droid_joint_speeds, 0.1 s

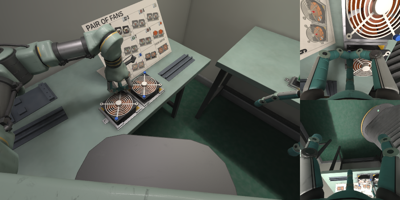R joints 109 80 -89 137 -118 125 91, 296 -357 195, 0 0 -100, -24 97 0, 142, tips 0 -82 147, 71 41 147, -71 41 147. L joints 79 37 -83 104 -136 112 -69, 487 168 55, 1 0 -100, -16 -99 0, 0, tips 0 6 132, 6 -4 132, -6 -4 132. Torso joints 319. Base. Camera 94 4 543, 58 5 -82, 8 -100 0

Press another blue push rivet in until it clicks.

[0.00, -0.01, 0.00, -0.01, 0.00, 0.00, 0.00, 0.00, 0.000, 0.000, 0.000, 0.000, 0.000, 0.000, 0.000, 0.000, 0.000, -0.04, -0.02, -0.01, -0.04, -0.02, -0.05, 0.00, 0.92, 0.000, 0.000, 0.000, 0.000, 0.000, 0.000, 0.000, 0.000, 0.000, -0.001, 0.000, 0.000, 0.00]
